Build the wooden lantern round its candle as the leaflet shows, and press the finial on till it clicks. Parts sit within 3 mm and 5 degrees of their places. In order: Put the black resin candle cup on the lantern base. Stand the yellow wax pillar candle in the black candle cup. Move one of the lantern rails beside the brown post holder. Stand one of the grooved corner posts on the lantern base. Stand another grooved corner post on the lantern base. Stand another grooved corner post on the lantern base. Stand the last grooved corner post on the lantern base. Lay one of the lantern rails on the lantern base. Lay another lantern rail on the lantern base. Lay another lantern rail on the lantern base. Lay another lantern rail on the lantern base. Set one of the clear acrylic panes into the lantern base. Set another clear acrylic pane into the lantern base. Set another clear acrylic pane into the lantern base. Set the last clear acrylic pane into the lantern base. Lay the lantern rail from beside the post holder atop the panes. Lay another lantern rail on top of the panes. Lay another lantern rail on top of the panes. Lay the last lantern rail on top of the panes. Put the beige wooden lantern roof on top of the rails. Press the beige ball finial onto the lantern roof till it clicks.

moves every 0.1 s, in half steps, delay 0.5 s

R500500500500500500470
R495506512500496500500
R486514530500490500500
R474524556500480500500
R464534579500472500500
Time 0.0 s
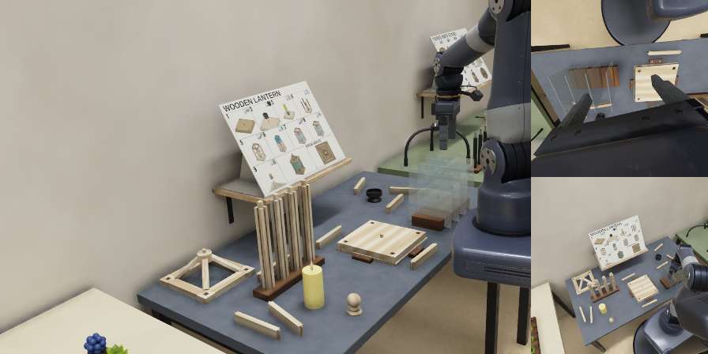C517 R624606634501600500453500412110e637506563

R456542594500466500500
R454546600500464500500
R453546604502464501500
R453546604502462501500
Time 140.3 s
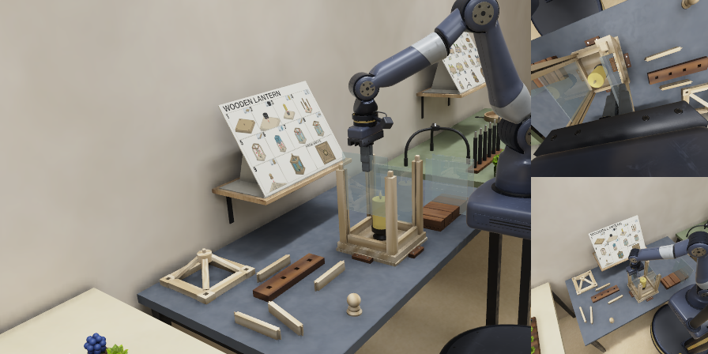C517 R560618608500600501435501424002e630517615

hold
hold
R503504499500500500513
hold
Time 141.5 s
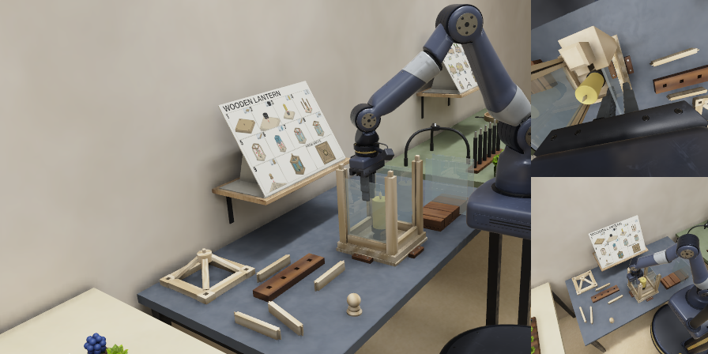C517 R560633608500600500435500424015e623520614

R529416522
R554438544
R579466565
R595486578
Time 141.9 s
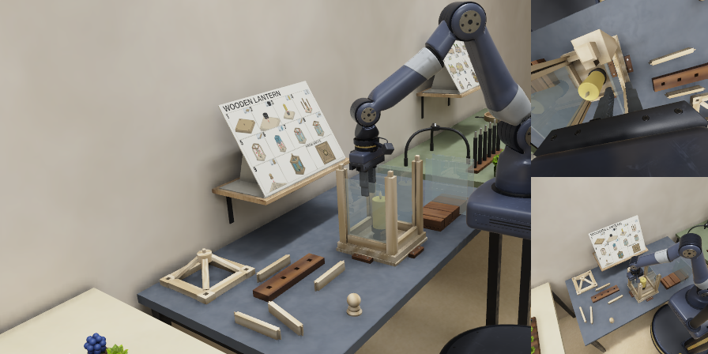C517 R560623608500600500435500424025e629517615

R599496583
R598500585
R598502585
R599504587
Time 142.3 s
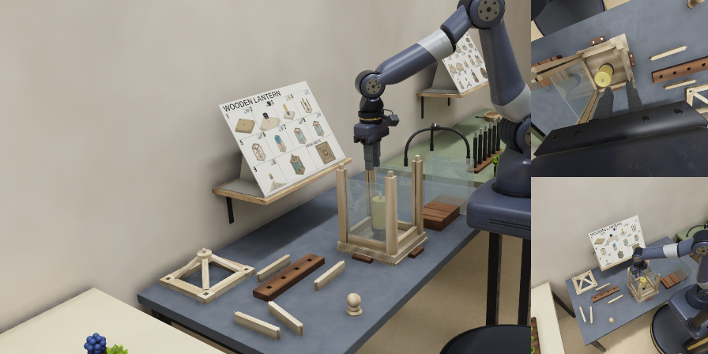C517 R571609617500600500435500424025e645510618

R599508587
R598514585
R596516584
R597518586
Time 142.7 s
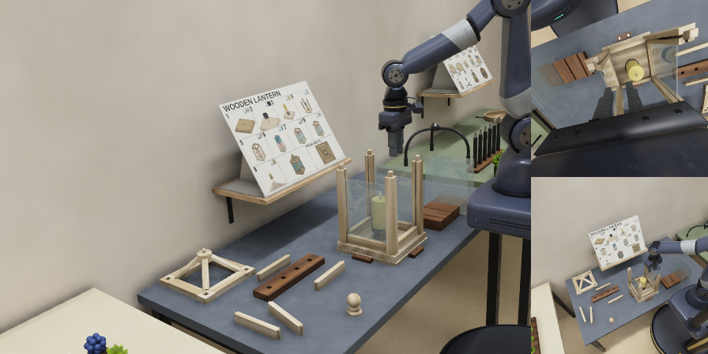C517 R592609635500600500435500424025e662507621

R599520587
R595524583503498499500
R576542566
R552558547
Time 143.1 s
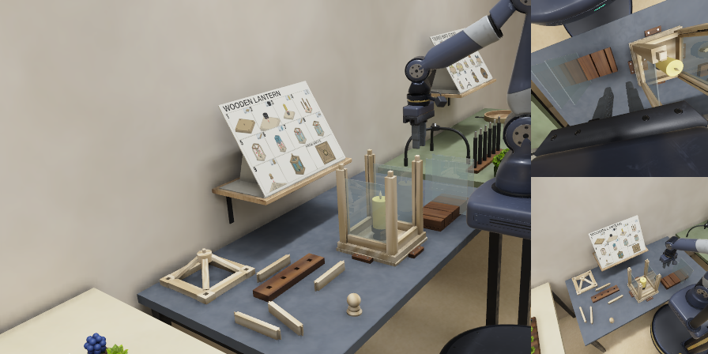C517 R611612651500600500435500424025e673506618

R527558525
R509548509
R502528501
hold
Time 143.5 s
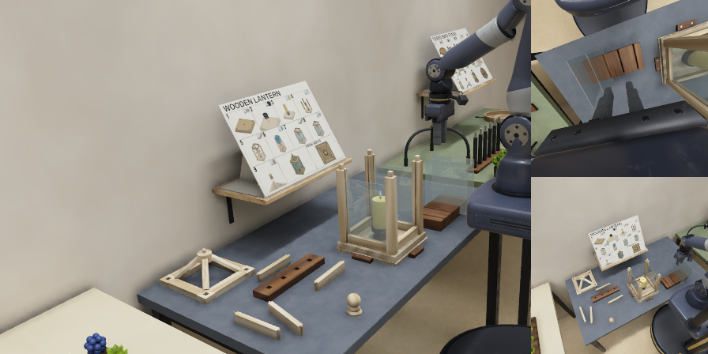C517 R632617669499600500435499424025e672506619

hold
hold
hold
R503520506
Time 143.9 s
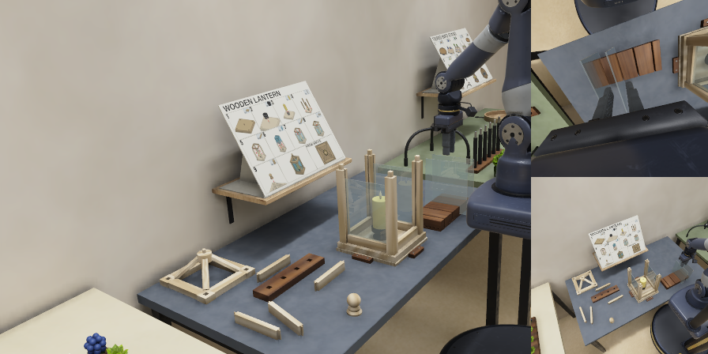C517 R637628673500600500435500424025e667507627

R506542510
R503558506
R502562501
R502552501
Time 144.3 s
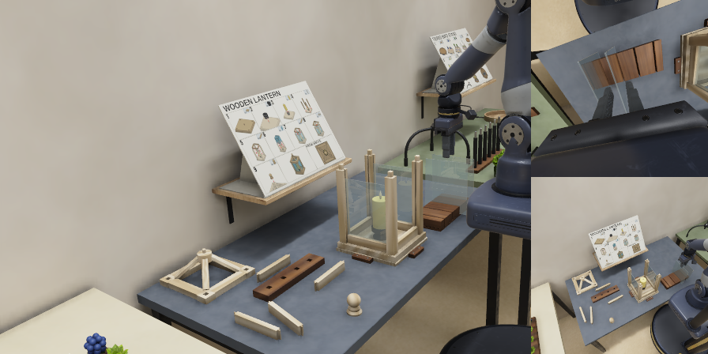C517 R637628673500600501435501424025e667507627

R502534501
R500516500
hold
hold
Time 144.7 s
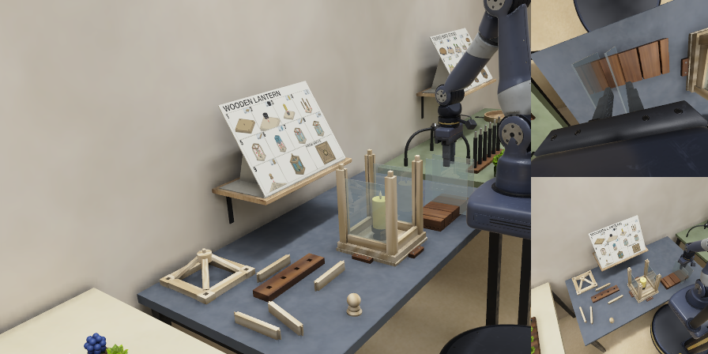C517 R637640675500600500435500424025e660509638

hold
R502498501500500500474
hold
R500500500
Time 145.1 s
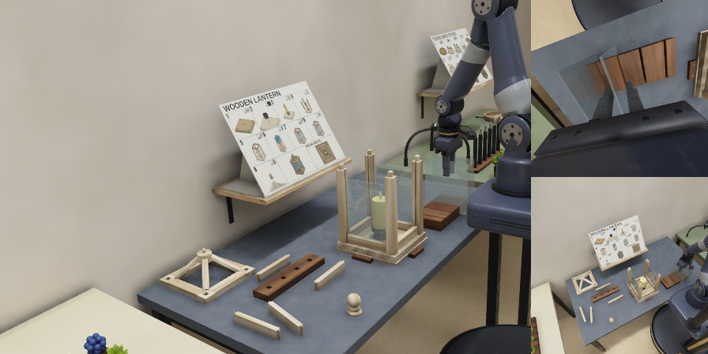C517 R637645675500600500435500424025e657511643

hold
hold
hold
hold
hold
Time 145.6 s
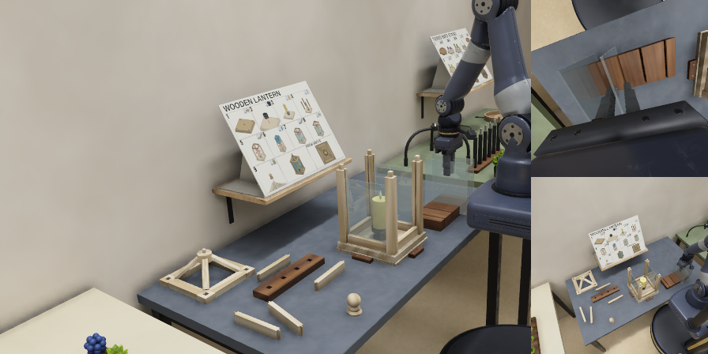C517 R637644675500600500435501424009e657511643

R504478502
R504454502
R499432497503496499500
R493418492503490499500
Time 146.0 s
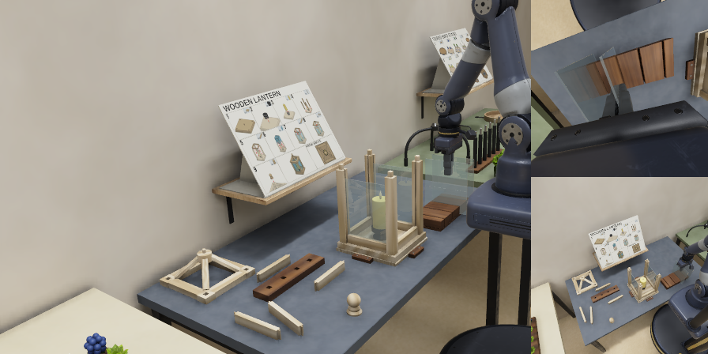C517 R637644674499600499435499424003e657511643

R478404473501476498500
R464396457500464500500
R458396447500456500500
R455398443498452499500
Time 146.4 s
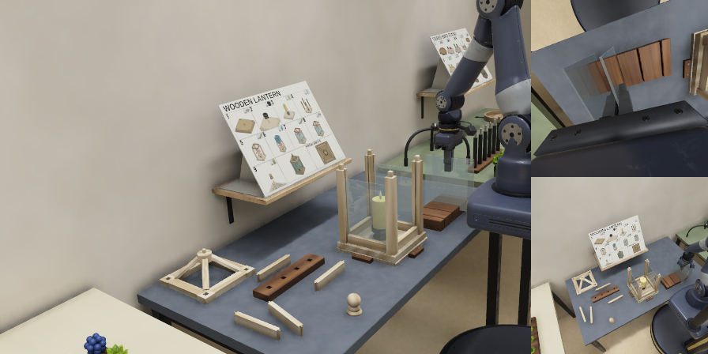C517 R637638674499600499436499424002e663508634

R453400442497450501500
R452400441497448501500
R452400441498448499500
R449404442498450499500
